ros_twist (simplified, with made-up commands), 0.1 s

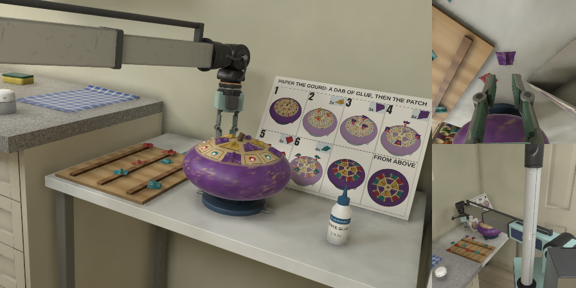R 743 615 886, -1 -11 -99, 99 17 -3, 24. Base. Camera 683 -514 1215, 3 96 -29, 100 -1 8

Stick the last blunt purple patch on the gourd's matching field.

twist: {linear: {x: 0.003, y: -0.003, z: -0.014}, angular: {x: 0.00, y: 0.00, z: 0.00}}
gripper: {position: 0.024}
cmd_vel: {linear: {x: 0.000, y: 0.000}, angular: {z: 0.00}}
